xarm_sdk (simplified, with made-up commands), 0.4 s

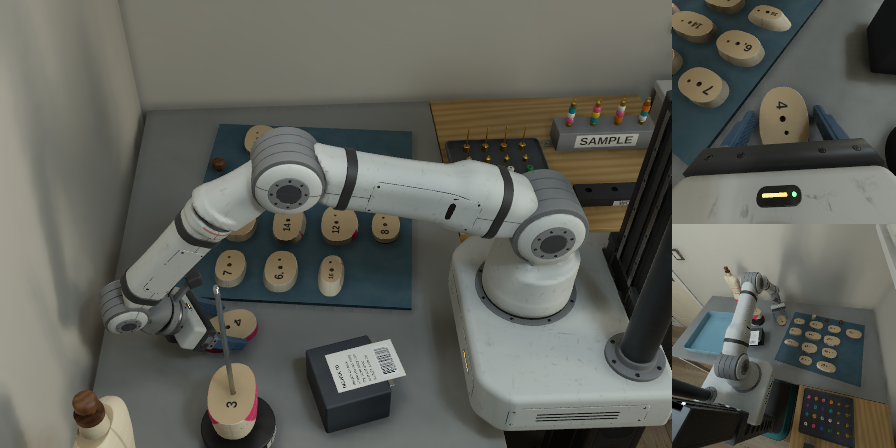R 567 -38 22, -64 -35 -68, -48 88 0, 83. Base. Camera 404 871 1153, -2 -72 -70, -100 4 0
arm.set_servo_cartesian([566.6, -37.5, 22.0, 179.6, -46.9, -151.2])
arm.set_gripper_position(643)
base.move(0.0, 0.0, 0.0)

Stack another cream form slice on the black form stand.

arm.set_servo_cartesian([567.1, -37.5, 17.6, 179.3, -47.1, -151.0])
